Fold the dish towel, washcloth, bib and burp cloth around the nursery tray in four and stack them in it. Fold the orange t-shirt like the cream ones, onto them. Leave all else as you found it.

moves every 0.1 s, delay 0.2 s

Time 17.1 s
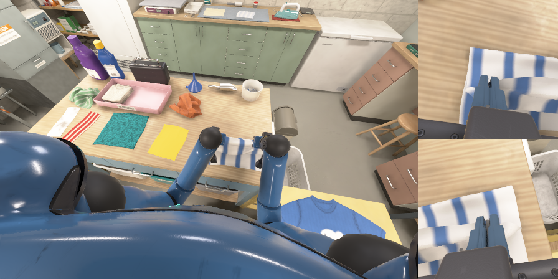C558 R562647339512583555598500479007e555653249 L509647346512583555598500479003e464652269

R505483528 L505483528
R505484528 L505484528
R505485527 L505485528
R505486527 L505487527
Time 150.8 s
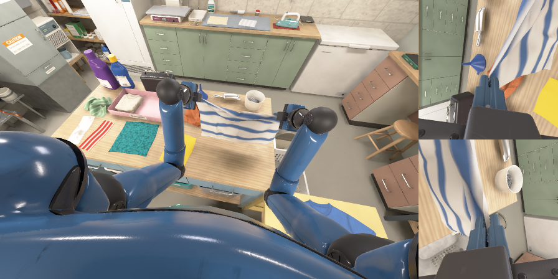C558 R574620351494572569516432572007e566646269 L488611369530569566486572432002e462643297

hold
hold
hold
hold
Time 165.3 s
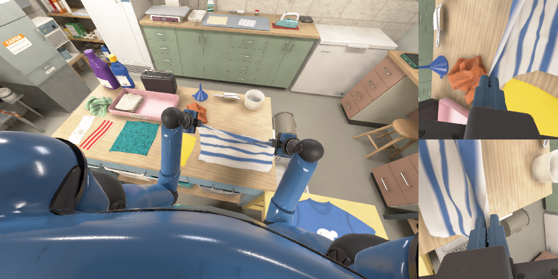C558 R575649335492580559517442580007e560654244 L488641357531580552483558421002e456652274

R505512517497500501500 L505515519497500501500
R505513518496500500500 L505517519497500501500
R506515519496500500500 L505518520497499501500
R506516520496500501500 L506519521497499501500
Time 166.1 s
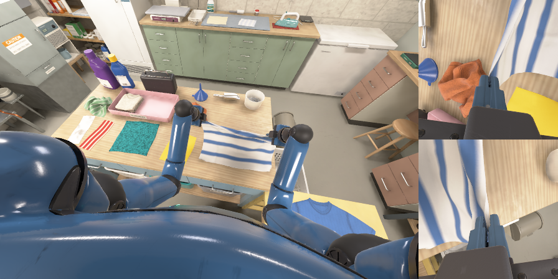C558 R580662351490587549518453586008e564650257 L493657375529585544482550415002e458649284

R506519519494500501500 L506523520497500501500
R506519518493500501500 L506523519496500501500
R506519517493500501500 L506523519496500501500
R506520517494500502500 L506523519496500501500
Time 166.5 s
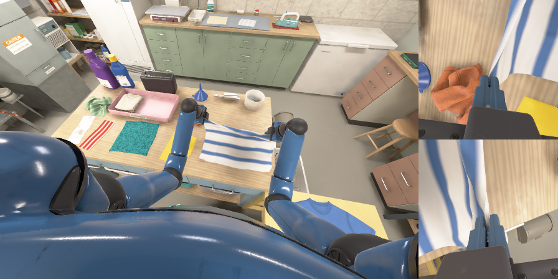C558 R583672361488591540519463591008e567647267 L496668385528588538482544412002e460646291

R506520516494500502500 L506523518496500501500
R506519515494500501500 L506522517497500501500
R506518514494500501500 L505522516497500501500
R506518514494500501500 L505521514497500501500
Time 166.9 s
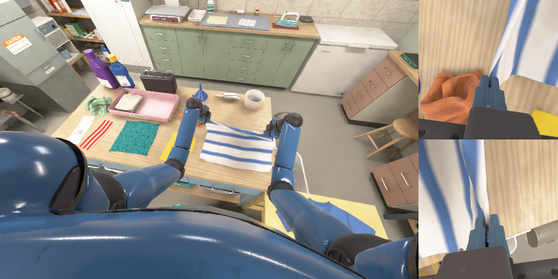C558 R585680368486594531519472594008e570641276 L498678392527590533481539410002e462642298

R505518513495500501500 L505520513497499500500
R504517511495500501500 L505519513497499500500
R504515510496500500500 L504518512497500501500
R504513510496500500500 L504516510497500501500
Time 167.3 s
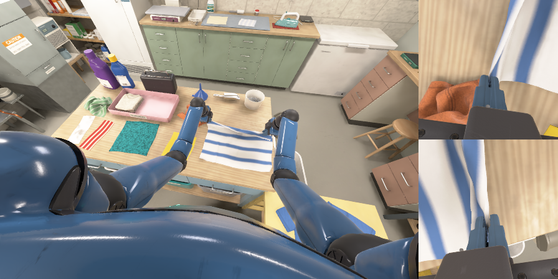C558 R588689374484596523520481596008e573634286 L501688399526592529481534408002e465636306

R504512508496501501500 L503514508498500501500
R503510507497501501500 L503512507498500500500
R502506504 L502507504499500500500
L500501501
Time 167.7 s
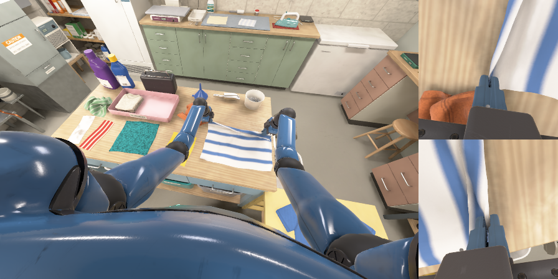C558 R589695378483597516520487597008e576626294 L502695404525593525481530407002e467630313

hold
hold
hold
hold
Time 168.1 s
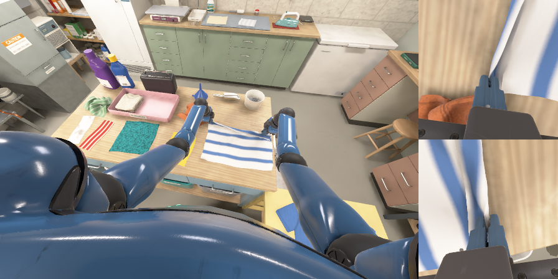C558 R590696379483597516521488597008e576625294 L503696405525594525481530407002e467629314

hold
R500499500500500500509 L500500500500500500514
R500498499500500500523 L500500499500500500528
R500498499
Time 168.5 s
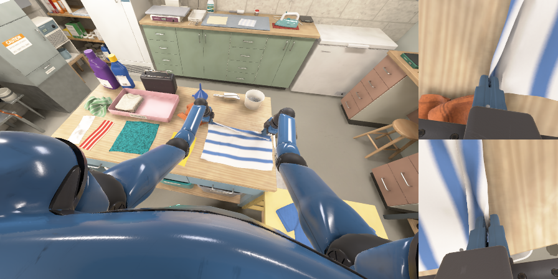C558 R590696379483597516521488597008e576625294 L503696404525594525481530407002e467630313

R500497500500500499528 L500499499500500500530
R502494500502500498500 L500498500501500501500
R504491499504500497509 L501498501503499502518
R507490498505500496500 L501497501504499502500
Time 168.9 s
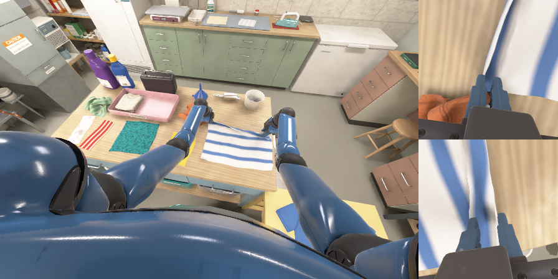C558 R590695379484597516520487597036e575626293 L503696404525594525481530407024e467630313

R508489499506501495509 L501496500505498503504
R507490498506501494500 L501497501505498503500
R506492496507501494504 L501498501505498503504
R505496495508501494500 L501498501506498504500
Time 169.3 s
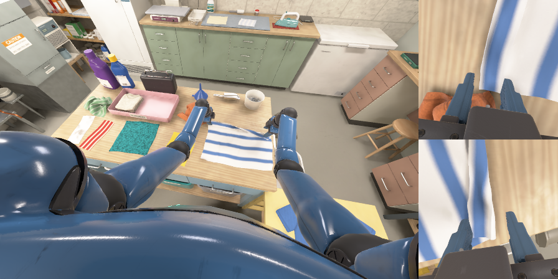C558 R593690378492596526520476595052e574633287 L503695405520592532482536409039e468633310

R505499493508502494500 L501499501507498504505
R504501487508502494500 L501499501507498504500
R502503482508502494504 L501498500506498504504
R501504482508502494500 L501499500506498502500
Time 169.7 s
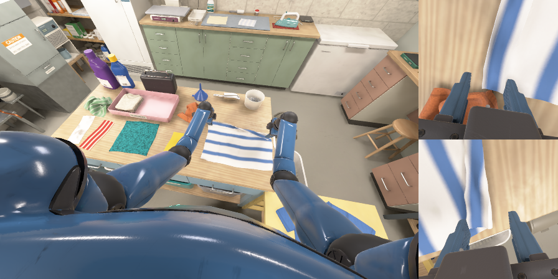C558 R595689374501593537519463591056e570641276 L504694405514590542482544412048e469635306

R501505486508501494500 L501499500506499501505
R501507491508501495500 L501500499506500501500
R501509495508501497500 L500503498506500500503
R501511497507500499500 L500503498506500499500
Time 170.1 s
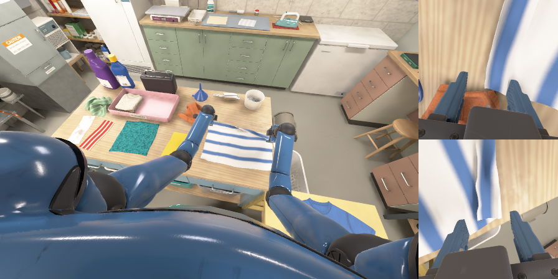C558 R596691369509588547518452586060e566648264 L504694406511587549482550415057e469638302

R501510499505500499500 L500503497504500499500
R501506503503500499500 L500501500502500499500
R501502506 L501501503
R502500510 L501500505
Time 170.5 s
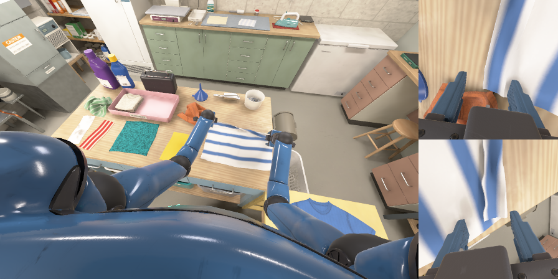C558 R597695368512583555517444581060e565650260 L504695405512583555483556419060e468641298

R502500512 L501500506
R503499513 L501500507
R503499513 L502499507501500500500
R503499514501500500500 L502499507
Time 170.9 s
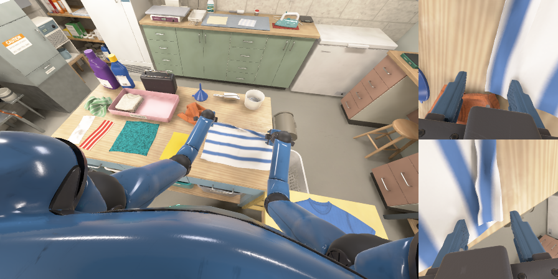C558 R598695373511583555517444581060e566648264 L505695407512583555483556419060e469639301

R503500514 L502499507
R504499516 L501499508
R504499517 L501500508
R503500517 L502500508
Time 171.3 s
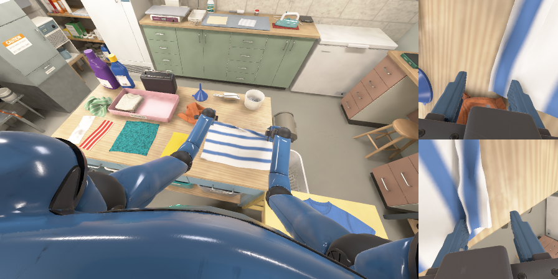C558 R599695379511582556517443580060e568644271 L506695410512582556483557420060e470636304

R503499517 L502499508
R504499517 L502499508
R504499517 L502499508501500500500
R504499516501500500500 L502500508
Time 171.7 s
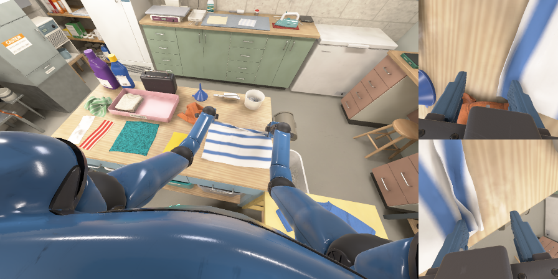C558 R601695388511582556517443580060e571639279 L506695414512582556483557420060e471633308

R504499516 L502499508
R504499516 L502499508
R503499515 L502499508
R503500514 L502500507
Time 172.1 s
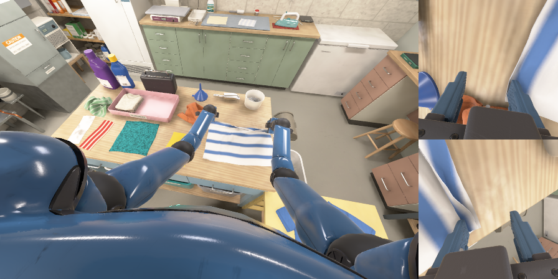C558 R602695394511582557517442580060e573633287 L507695418512582557483558420060e473629312

R503500514 L502499506
R503499513 L501499506
R503499511 L501500506
R503499510 L501500505
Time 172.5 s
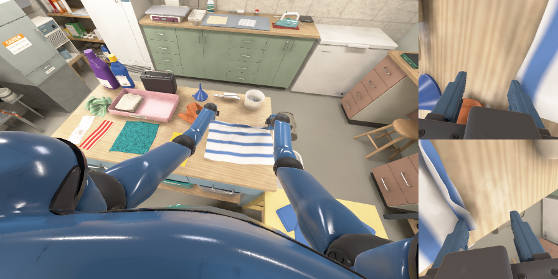C558 R604695401511582557517442580060e575625295 L508695421512582557483558420060e474624316

R502499508 L501499503
R499495504 L502494501501500500500
R496490499 L503490497
R494486496 L503487493
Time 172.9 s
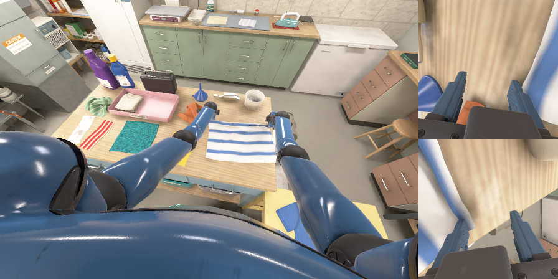C558 R604694405511582557517442580060e576619300 L509694423512581557483558420060e475622318

R494486495 L503486493
R496491497 L501491496
hold
L500500501
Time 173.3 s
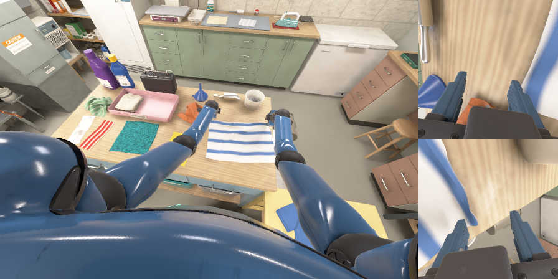C558 R602689404512582557517442580060e574625296 L510689421512581557483558421060e474627314

hold
hold
hold
R497492498 L501492497
